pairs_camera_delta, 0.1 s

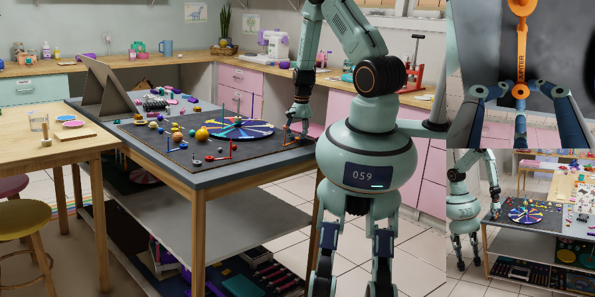R 312 -45 1775, -2 94 33, -28 -32 91, 27, tips 0 -21 147, 18 10 146, -19 11 147. Base. Camera 1331, 2 -94 -34

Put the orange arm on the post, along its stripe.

position x=+0 y=-6 z=-2 rotation rx=+0.0 ry=+0.0 rz=+0.1 grip=-15 thumb thumb_x=+0 thumb_y=+10 thumb_z=-4 index index_x=-13 index_y=-7 index_z=-7 middle middle_x=+15 middle_y=-8 middle_z=-8 | base forward=+0 left=+0 turn_left=+0.0
